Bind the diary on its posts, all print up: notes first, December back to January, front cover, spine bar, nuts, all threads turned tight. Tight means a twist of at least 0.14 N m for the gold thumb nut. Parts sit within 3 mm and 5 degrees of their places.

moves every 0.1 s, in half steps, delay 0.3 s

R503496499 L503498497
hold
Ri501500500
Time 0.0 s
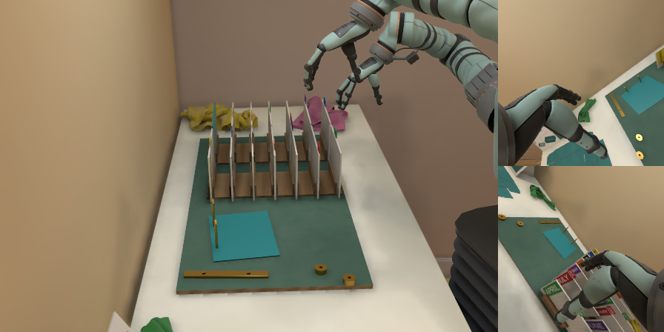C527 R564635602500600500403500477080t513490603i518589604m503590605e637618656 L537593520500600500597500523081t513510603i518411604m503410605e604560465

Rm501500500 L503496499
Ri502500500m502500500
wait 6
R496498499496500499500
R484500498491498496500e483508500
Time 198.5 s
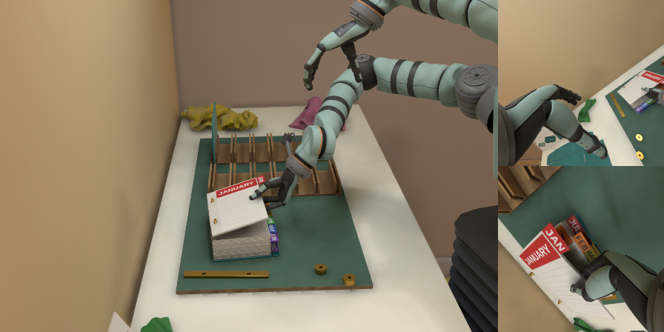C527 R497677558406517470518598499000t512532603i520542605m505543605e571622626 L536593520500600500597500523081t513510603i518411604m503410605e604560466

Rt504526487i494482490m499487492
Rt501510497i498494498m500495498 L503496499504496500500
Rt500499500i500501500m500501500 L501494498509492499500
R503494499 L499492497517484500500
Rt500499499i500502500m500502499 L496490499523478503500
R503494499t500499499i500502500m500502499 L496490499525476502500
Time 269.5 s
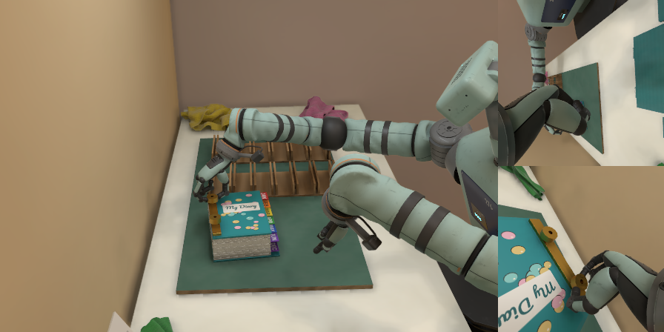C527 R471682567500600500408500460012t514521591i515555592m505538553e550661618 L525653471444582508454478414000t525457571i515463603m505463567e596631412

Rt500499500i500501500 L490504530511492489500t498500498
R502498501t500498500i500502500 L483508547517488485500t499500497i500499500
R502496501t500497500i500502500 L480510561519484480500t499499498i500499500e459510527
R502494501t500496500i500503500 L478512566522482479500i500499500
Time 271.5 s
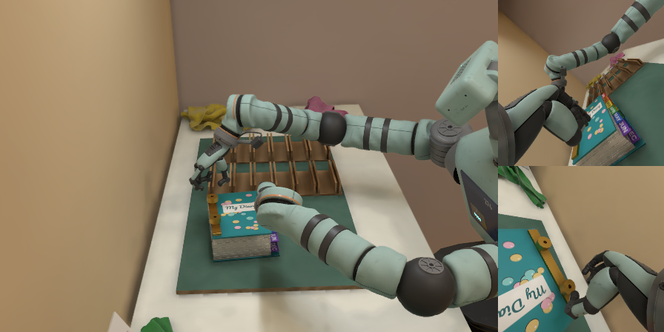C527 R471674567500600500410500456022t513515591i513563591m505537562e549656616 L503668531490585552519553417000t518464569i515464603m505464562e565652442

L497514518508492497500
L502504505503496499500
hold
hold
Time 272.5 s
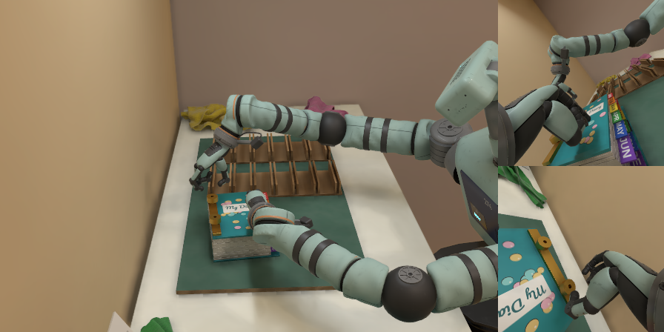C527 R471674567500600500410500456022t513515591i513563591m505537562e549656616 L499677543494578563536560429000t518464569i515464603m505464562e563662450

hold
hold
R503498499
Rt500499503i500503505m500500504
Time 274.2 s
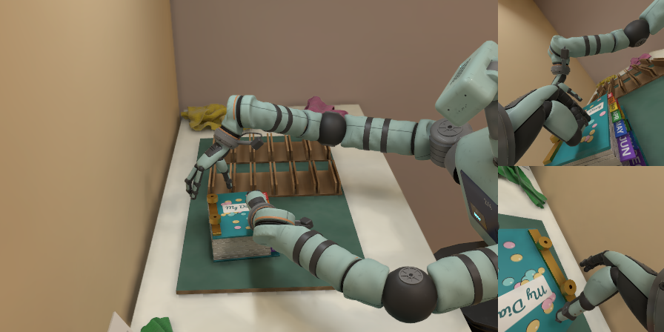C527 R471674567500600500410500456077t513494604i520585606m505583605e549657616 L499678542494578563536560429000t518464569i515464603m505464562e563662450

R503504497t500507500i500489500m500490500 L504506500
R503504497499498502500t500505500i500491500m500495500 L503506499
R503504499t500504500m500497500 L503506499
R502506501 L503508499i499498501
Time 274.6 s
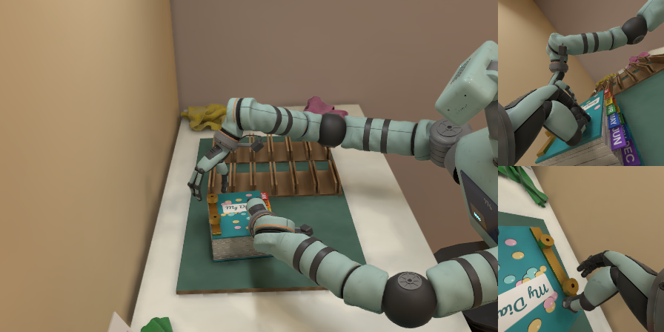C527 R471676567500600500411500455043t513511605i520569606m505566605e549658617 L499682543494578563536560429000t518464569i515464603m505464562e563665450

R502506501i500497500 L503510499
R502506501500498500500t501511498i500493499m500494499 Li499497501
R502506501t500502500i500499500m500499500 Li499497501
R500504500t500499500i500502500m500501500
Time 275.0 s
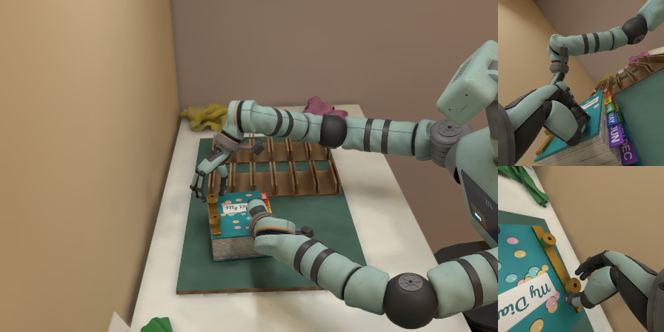C527 R472677567500600500411499454034t513515605i520562606m505562605e549659617 L499683542494578563536560429000t518464569i515462604m505464562e563666450

R500502500
hold
R502498501500498500500
hold
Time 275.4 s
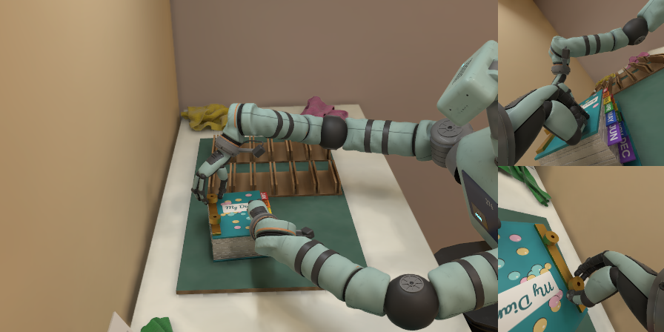C527 R472679566500600500412499453027t513519604i520559605m505560605e549660617 L499683542494577563536561429000t518463568i514459605m505464562e563666450

Li500501500
hold
hold
Li500502499
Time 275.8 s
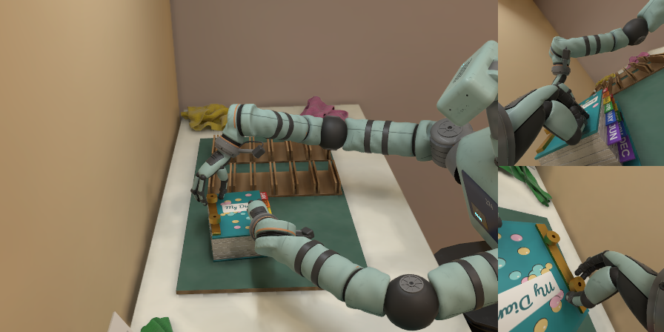C527 R472679566500600500412500453031t513517604i520561606m505561605e549660617 L499683542494577563536561429000t518463568i514458605m505464562e563666450

hold
R499498502
Li500503499
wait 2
R508496507 L501510503i500503499
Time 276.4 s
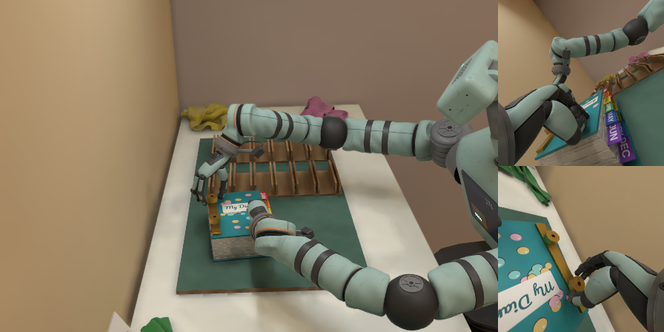C527 R471680567500600500412500453031t513517604i520561606m505561605e549660617 L499683542494577563536561429000t518463568i514458605m505464562e563666450

R510496517 Li500504499
R504498527 L501512503i500502499
R497498535 Li500504499
R500498532i500496499
R503498520i500494499
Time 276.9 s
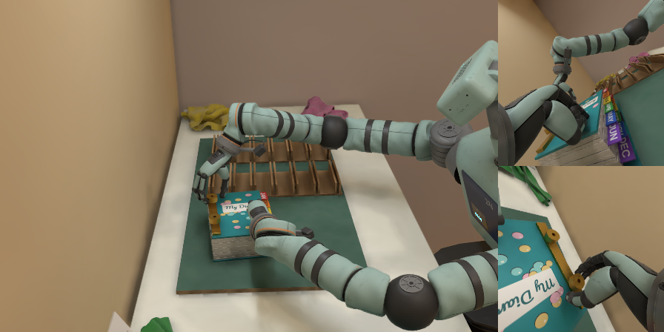C527 R473679569500600500412499452033t513517604i520564606m505562605e551660620 L499683542494577563536561429000t518463568i514458605m505464562e563666450

R473498487i500494499 Li501505498
R444498458
R467498463i500499500 L500512500i501506498
R509498484i500501500 Li501506498
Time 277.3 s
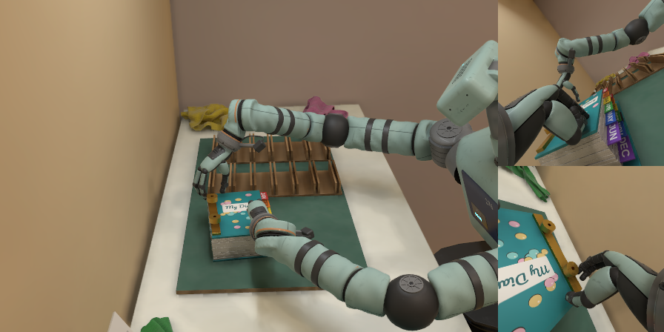C527 R472679574500600500412499453032t513517604i520564605m505561605e551660622 L499683542494577563536561429000t518463568i514458605m505464562e563666450

R527498487
R523498475t503501500 Li501508497
R510498465t504503500
R505498467t505505500 Li501506498
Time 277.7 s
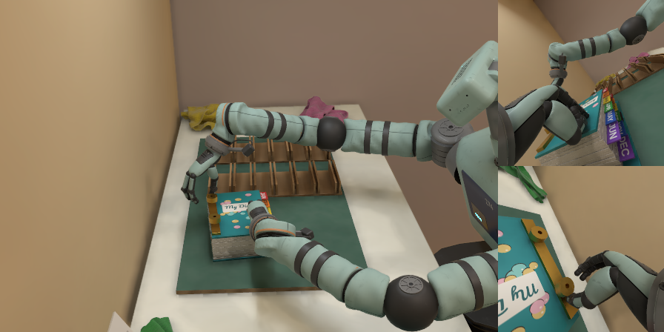C527 R467679568500600500412500452032t510516604i520560605m505561605e548659613 L499683542494577563536561429000t518463568i514457605m505464562e563666450

R533498492t504509500 Li501505498
R565498515t502508499
R542498519t500502500
R498498510t498499500m500499500
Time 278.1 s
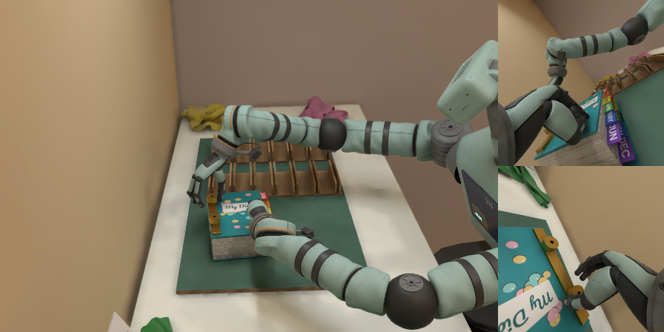C527 R470679563500600500412499452036t513512605i520561605m505561605e548660613 L499683542494577563536561429000t518463568i514459605m505464562e563666450

R474498516
R472498527501502498500m499495499
R481498537m499494499
R489498539m499494499
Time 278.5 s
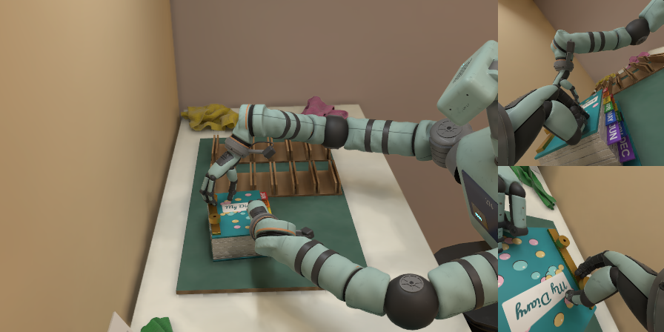C527 R477679565499600499412499452031t514519604i520561605m506565606e551661620 L499683542494577563536561429000t518463568i515459605m505464562e563666450

R499498534m499496499
R503498520i499494500m500501500 Li500505498
R473498487i499493500
R444498458i499493500
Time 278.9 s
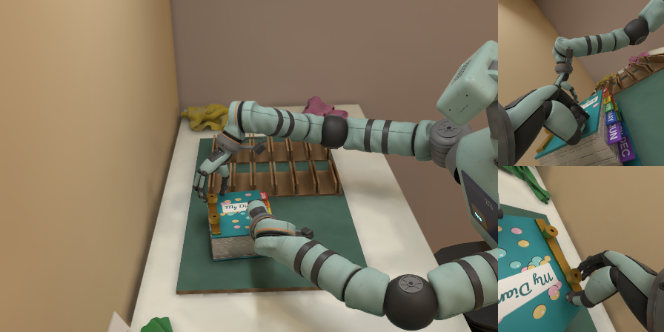C527 R472679572500600500412500453033t513518604i521566605m505560605e551660620 L499683542494577563536561429000t518463568i515459605m505464562e563666450

R467500463i500499500
R509500484
R527498487i501502500
R523498475t504500500
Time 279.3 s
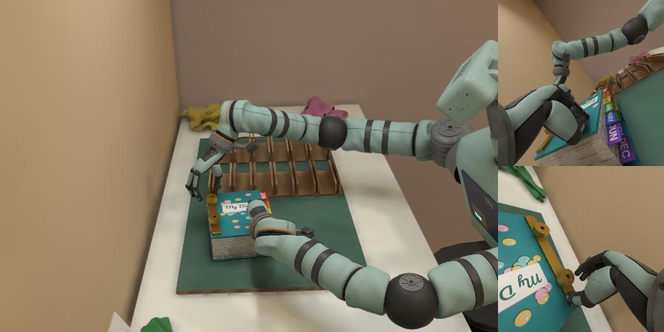C527 R466679570501600499412500453030t513518604i520560605m505561605e548659613 L499683542494577563536561429000t518463568i514460605m505464562e563666450

R510498465i500501500
R503498467t506505500
R534498490
R565498515t502508500 Li500504498
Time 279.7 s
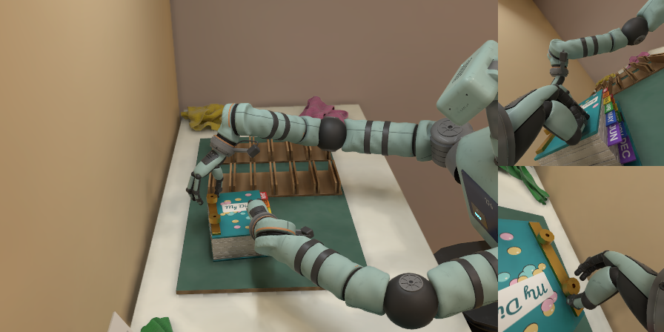C527 R469679567500600500412500453035t509513604i520561605m505561605e548660614 L499683543494577563536561429000t518463568i514460604m505464562e563666450

R541498521t499502500
R497498512t498500500
R474500516t498498500m499496499
R472500527m499495499
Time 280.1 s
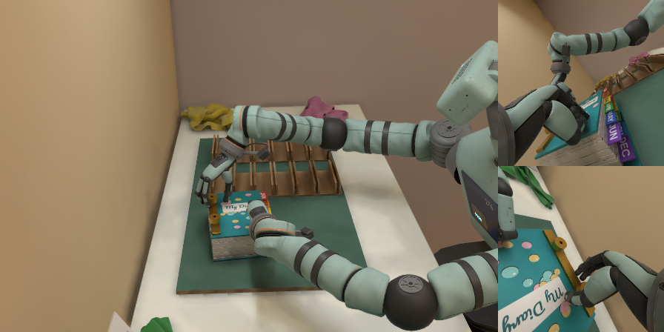C527 R477679564500600500412500453031t515518605i520561605m505562605e550661620 L499683542494577563536561429000t518463568i514459605m505464562e563666450

R480498539m498494499 Li500504498
R488498540m499494499
R499498534 Li500503498
R503498520i499494499m501500500
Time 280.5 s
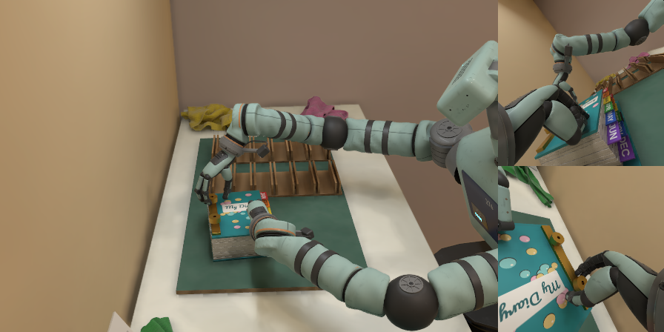C527 R474679567500600500412500453033t513518605i520562605m506565606e550661619 L499683542494577563536561429000t518463568i514459605m505464562e563666450

R471498486i499493499m500502501 Li500502499
R444498458i500493499
R467498463i500499500m500501500 Li500501499
R509498484
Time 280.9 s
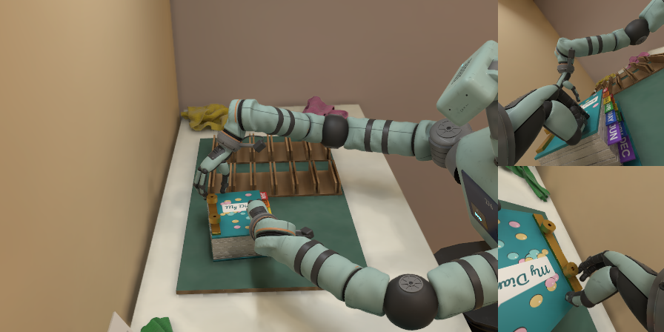C527 R472679574500600500412500453032t513517605i520565606m505560605e551661622 L499683542494577563536561429000t518463568i514459605m505464562e563666450

R527498487t502502500i500502501 Li500501499
R523498475t504502500
R510498465t505503500i500501500 Li499500499
R505498467t506505499
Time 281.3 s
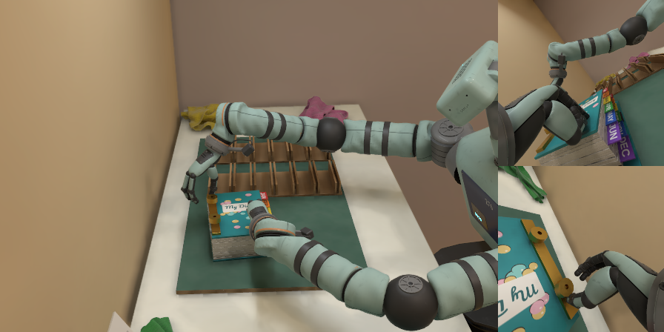C527 R467679568500600500412500453032t510516604i520560605m505561605e548659613 L499683542494577563536561429000t518463568i514459605m505464562e563666450

R534498490t504509499 Li499500500
R565500515t502508499 Li499500499
R541500521t499502500
R496498511t498499500 Li500502498
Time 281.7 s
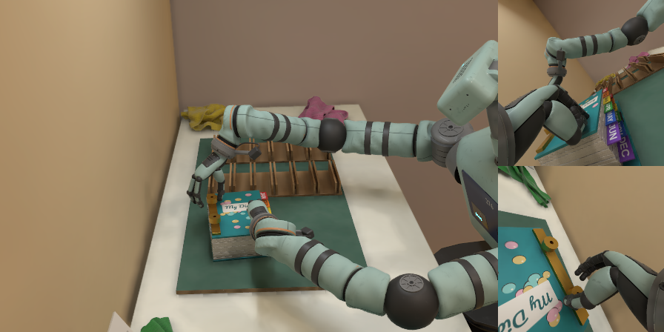C527 R470679563500600500412500453036t514513605i520561605m505561605e548660612 L499683542494577563536561429000t518463568i514458605m505464562e563666450

R468500511 Li500502498
R461500517m499496499 Li500502498
R475498514m499496499 Li500502498
Rm499499500 Li500502499
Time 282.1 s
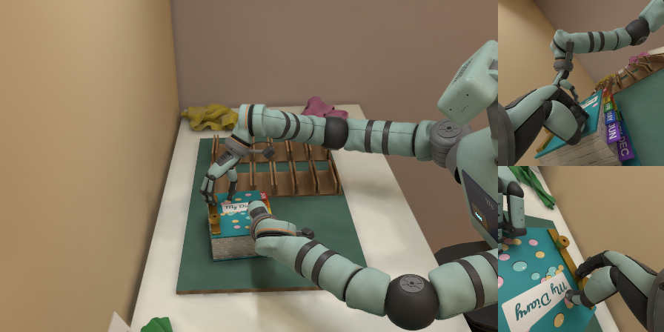C527 R477679565500600500412500453031t514519604i520561605m506565606e550661620 L499683542494577563536561429000t518463568i514457605m505464562e563666450

Li500501499
Rm500501500 Li500501499
R500500500 Li500501499
Li500500499
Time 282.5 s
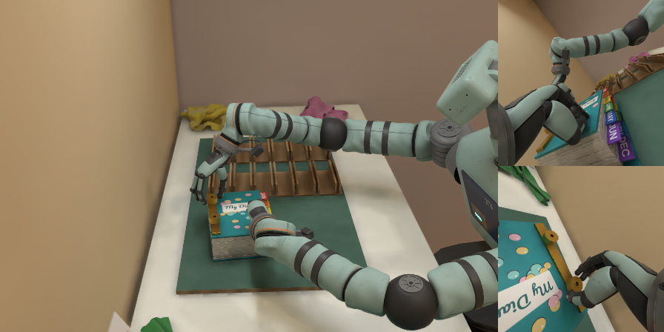C527 R471679567500600500412500453030t513518604i520561605m505561605e549661617 L499683542494577563536561429000t518463568i514458605m505464562e563666450

Li500500499
Li500500499
R505498504 Li500500499
R513498510
R511498520
R501498529
R497500533i500497500 Li500500499
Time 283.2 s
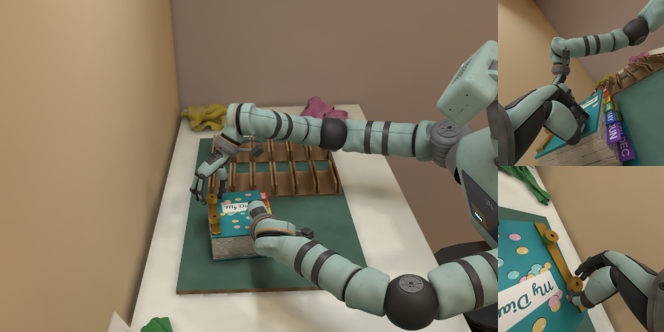C527 R471679567500600500412500453031t513518604i520561605m505561605e549661617 L499683542494577563536561429000t518463568i514458605m505464562e563666450

R503500529i500494499 Li500500499
R488498504i500493499 Li500500499
R451498467i500493499 Li500500499
R451498456 Li499500499
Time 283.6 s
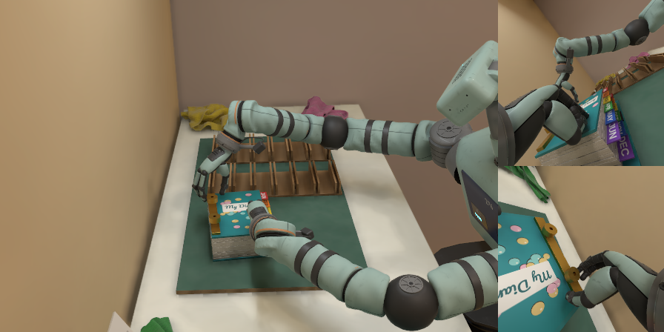C527 R472679573500600500412500453033t513518604i520566606m505562605e551661621 L499683542494577563536561429000t518463568i514457605m505464562e563666450

R492498473i500501500
R520498487
R527498481t504501501 Li500500499
R517498468t505501501 Li500500499
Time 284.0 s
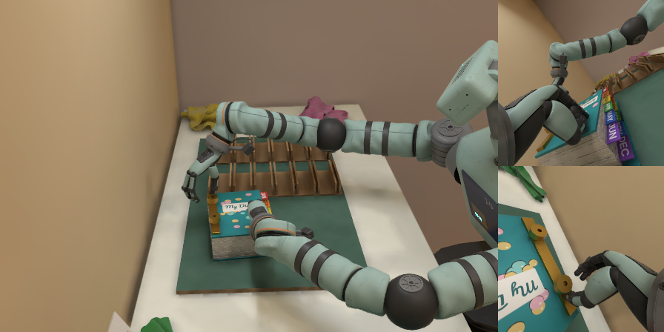C527 R465680569501600500412501453030t512517604i520559605m505562605e547659612 L499683542494577563536561429000t518463568i514457605m505464562e563666450

R502498462t507504501 Li499500499
R519498475t507508500 Li499500499
R557500503t504511499 Li500500499
R560500522t500505499
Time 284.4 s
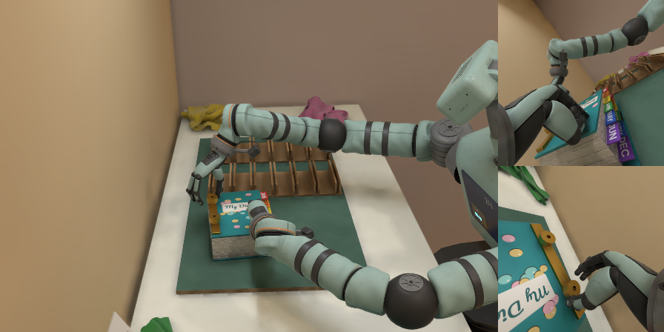C527 R469679566500600500412500453038t509511605i520561605m505562605e548660614 L499683542494577563536561429000t518463568i514458605m505464562e563666450

R519498516t498500500 Li500501499
R483498510m500498500 Li500501499
R472498521t498498500m499496500 Li500501499
R476498533 Li500501499
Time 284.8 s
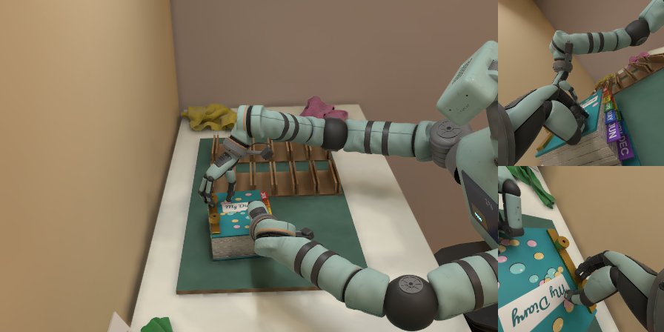C527 R478679565499600500412499453030t515519604i520561605m505564605e551662620 L499683542494577563536561429000t518463568i514457605m505464562e563666450

R484498539m499495500 Li500502499
R495498535m500496499 Li500502499
R506498528i499497500m500500499 Li500502499
R490498504i499495500m500501500 Li500502498
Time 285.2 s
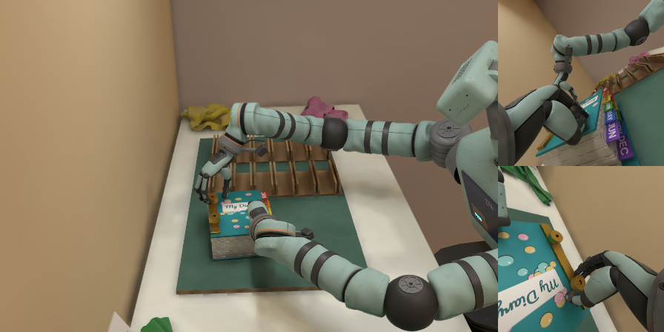C527 R473679569500600500412500453032t513517605i521562605m505563606e550661619 L499683542494577563536561429000t518463568i514456606m505464562e563666450

R450498469i499494500 Li500502498
R451500456 Li500502498
R492500473i501500500 Li500502499
R521498485t502502500i500501500 Li500502498
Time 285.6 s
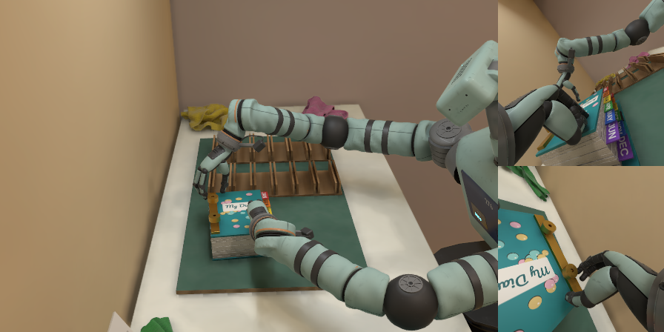C527 R471679574500600499412500453032t513517604i520563605m505561605e551661620 L499683542494577563536561429000t518463568i514457605m505464562e563666450

R528498479
R517498468t507503500 Li500502499
R503498460t508506500 Li500501499
R517498474t508510500 Li500501499
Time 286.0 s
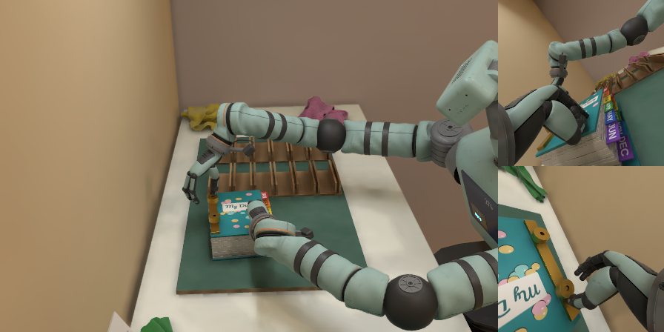C527 R467679569500600500412500453033t507515604i520561605m505561605e548660613 L499683542494577563536561429000t518463568i514457605m505464562e563666450

R556498505t505512499 Li500502499
R560498522t500505500
R520498515t497499500 Li500503498
R485498511
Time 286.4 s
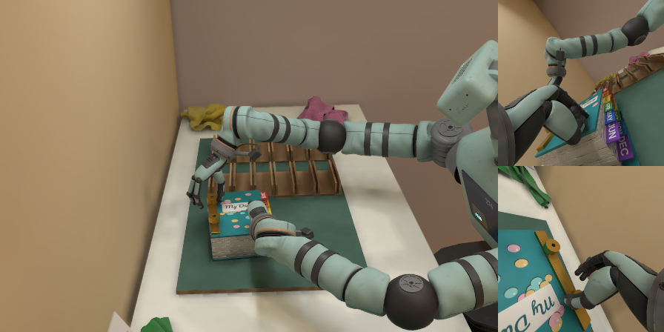C527 R471679562500600500412500453033t514515605i520561605m505561605e548661613 L499683542494577563536561429000t518463568i514456605m505464562e563666450

R473498519 Li500503498
R476498533m499497499 Li500503498
R484500541 Li500503498
R494500536 Li500503498
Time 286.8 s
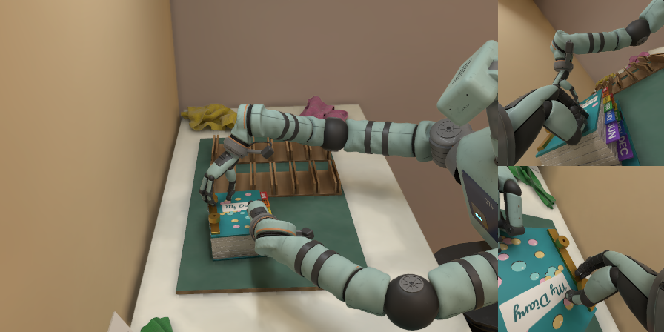C527 R476679565500600500412500453031t514518604i520561605m506563606e550662619 L499683542494577563536561429000t518463568i514456606m505464562e563666450

R505498530 Li500503498
R489498506i499494499m500501500 Li500503498
R450496469i500492499 Li500503498
R451498456 Li500503498
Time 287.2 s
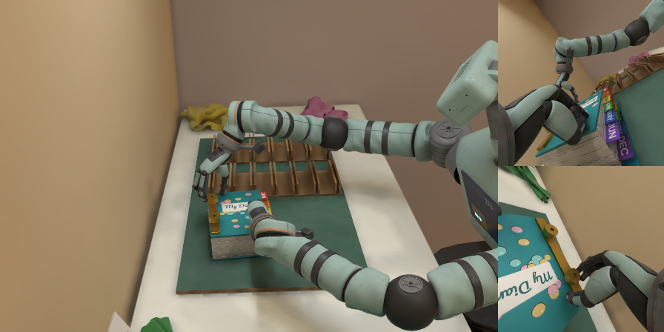C527 R472680572500600499412500453033t513518604i521566606m505561605e551662620 L499683542494577563536561429000t518463568i514457605m505464562e563666450

R492500473i500499500 Li500503498
R521498485i500502500 Li500503498
R526498478t504502500 Li500503498
R518498466t507500500
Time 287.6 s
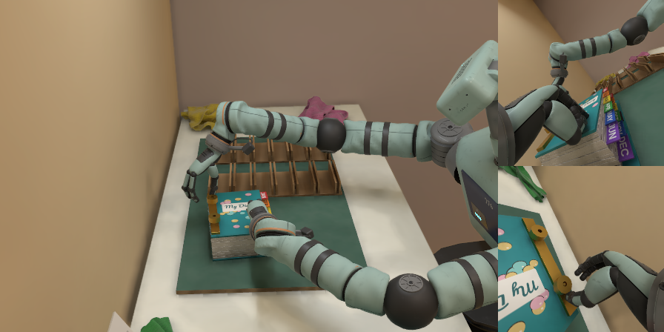C527 R465680569501600500412501453031t512516605i520560605m505562605e547660612 L499683542494577563536561429000t518463568i514457605m505464562e563666450

R506496459t510502500
R521496470t514505500 Li500501499
R561496499t515510500 Li500501499
R561498520500492500500t506507500 Li500502499
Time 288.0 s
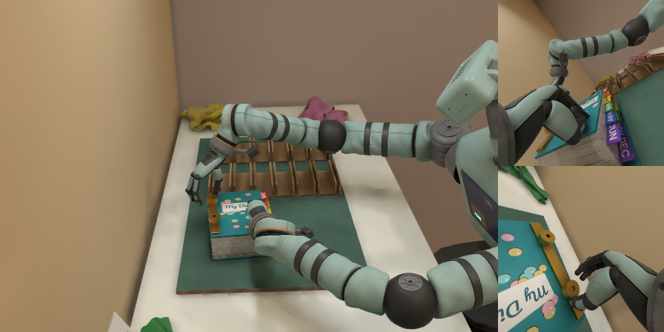C527 R469680566500600500412500453036t504513604i520561605m505562605e548661613 L499683543494577563536561429000t518463568i514458605m505464562e563666450

R520498519500476500500t498501500 Li500503498
R482498512501466498500t496499500m500495499 Li500503498
R461498512501462498500m500493499 Li500503498
R465500512500462500500m499494499 Li500503498
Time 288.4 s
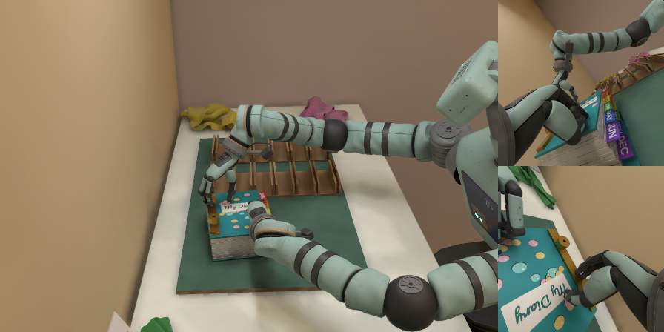C527 R477679565499600500413499451032t517518604i520562605m505566606e551663620 L499683542494577563536561429000t518463568i514457605m505464562e563666450

R485500505500462500500 Li500503498
R498498499500470500500m499500500 Li500503498
Rm500501500 Li500503498
Rm500502500 Li500503498
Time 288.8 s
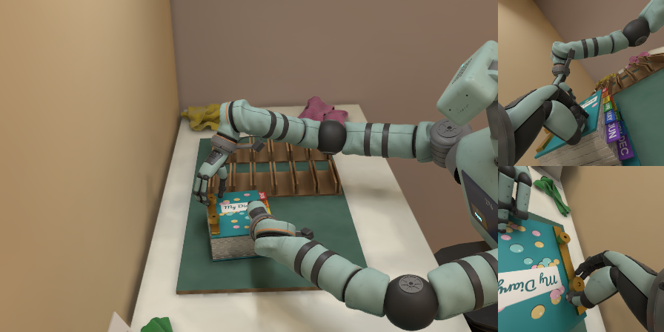C527 R471679567500600500430500429031t514518604i520562605m506561605e548662614 L499683542494577563536561429000t518463568i514457605m505464562e563666450

R502498501500500500500 Li500503498
Li500503498
Li500503498
R501500498t499504500i500496500m500496500 Li500503498
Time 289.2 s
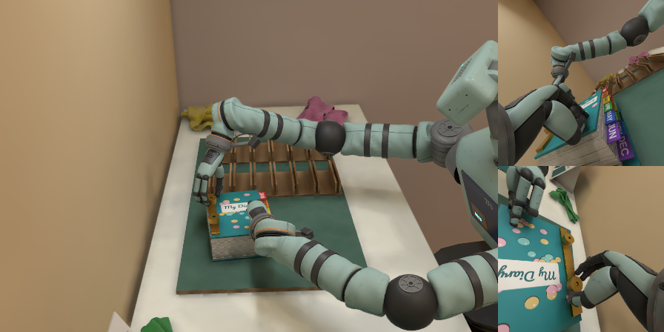C527 R471679567500600500440500420031t513517604i520562605m505561605e547661611 L499683542494577563536561429000t518463568i514457605m505464562e563666450

R499500497 Li500503498
R498500499i500496500m500496500 Li500503498
Rt500498500i500496500m500496500 Li500503498
Ri500496500m500496500 Li500503498
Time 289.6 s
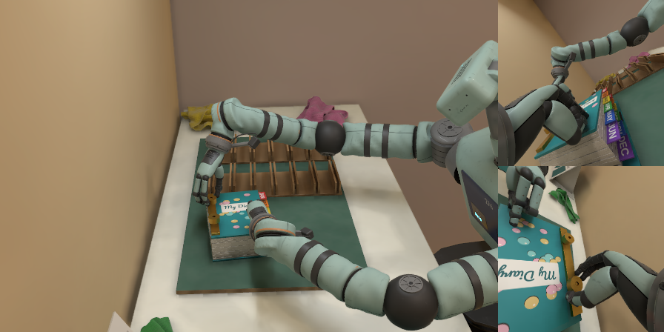C527 R471680567500600500440500420028t513519604i520560605m505560605e547661611 L499683542494577563536561429000t518463568i514457605m505464562e563666450

Ri500496500m500496500 Li500503498
R503498499500510500500i500498500m500496500 Li500503498
R502498501500528500500i500501500m500498500 Li500503498
R501498503500546500500t501512498i499495498m500496498
